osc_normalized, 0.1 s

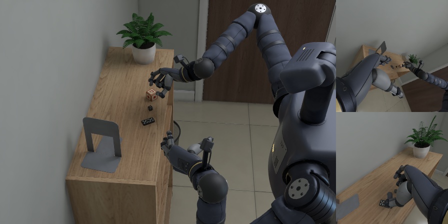R 544 -303 110, 62 36 -69, 50 -87 0, 29, tips 16 16 107, 16 78 107, 6 44 74, -10 40 66, -22 38 59. L 395 87 262, -19 -95 -23, -98 17 11, 96, tips 15 12 123, 21 -106 124, 4 -106 125, -13 -107 122, -28 -104 102. Camera 376 990 1150, 6 -75 -66, -100 -9 0

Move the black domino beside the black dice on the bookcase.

[-0.001, -0.008, 0.005, 0.000, 0.000, 0.000, 0.39, 0.000, 0.000, 0.000, 0.000, 0.000, 0.000, 0.000, 0.000, 0.000, 0.000, 0.000, 0.000, 0.000, 0.000, 0.000, 0.000, 0.000, 0.000, 0.000, 0.000, 0.000, -1.00, 0.000, 0.000, 0.000, 0.000, 0.000, 0.000, 0.000, 0.000, 0.000, 0.000, 0.000, 0.000, 0.000, 0.000, 0.000]
